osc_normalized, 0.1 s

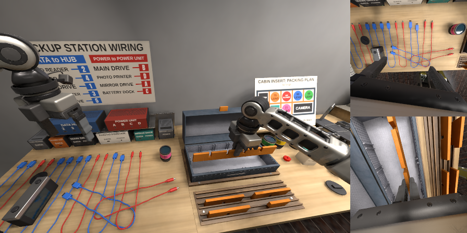R 476 -187 114, -1 0 -100, -96 -27 1, 7. L 330 351 273, 0 0 -100, 0 -100 0, 110. Base. Head 9 34. Camera 127 13 506, 82 12 -57, 15 -99 0

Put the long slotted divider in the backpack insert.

[0.033, 0.007, -0.036, 0.000, 0.000, 0.000, 1.00, 0.000, 0.000, 0.000, 0.000, 0.000, 0.000, -1.00, 0.000, 0.000, 0.000, 0.000, 0.000]
